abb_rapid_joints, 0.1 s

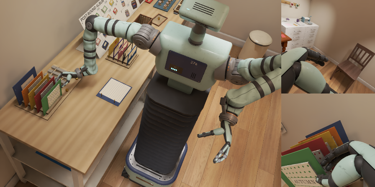R joints -10 85 -65 94 99 89 36, 246 -623 103, 97 2 -26, 4 -100 8, 17, tips 13 24 105, 20 54 105, 5 54 105. L joints -20 145 32 126 -144 48 -8, 497 205 498, 68 -58 -44, -61 -78 9, 81, tips 13 10 103, 18 -89 104, 3 -89 105. Torso joints 341. Base. Camera 1059 99 1322, -62 -18 -76, -41 90 11
T_ROB_R: MoveAbsJ [-10.1,85.2,-65.3,94.1,99.1,89.3,36.1], vmax, fine, tool0;
T_ROB_R: g_MoveTo 16.7;
T_ROB_R: Set_thumb [12.7,24.5,104.6];
T_ROB_R: Set_index [20.0,53.5,105.4];
T_ROB_R: Set_middle [5.4,54.0,105.3];
T_ROB_L: MoveAbsJ [-20.0,144.9,32.3,126.1,-144.4,47.7,-7.8], vmax, fine, tool0;
T_ROB_L: g_MoveTo 80.6;
T_ROB_L: Set_thumb [12.7,10.3,103.3];
T_ROB_L: Set_index [17.8,-89.0,104.3];
T_ROB_L: Set_middle [3.4,-89.5,105.3];
Set_torso [340.5];
Set_base [0.0,0.0,0.0];

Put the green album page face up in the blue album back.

T_ROB_R: MoveAbsJ [-7.7,83.7,-64.5,92.7,101.6,86.5,35.2], vmax, fine, tool0;
T_ROB_R: g_MoveTo 16.6;
T_ROB_R: Set_thumb [12.7,24.0,104.6];
T_ROB_R: Set_index [19.9,53.7,105.4];
T_ROB_R: Set_middle [5.4,54.7,105.5];
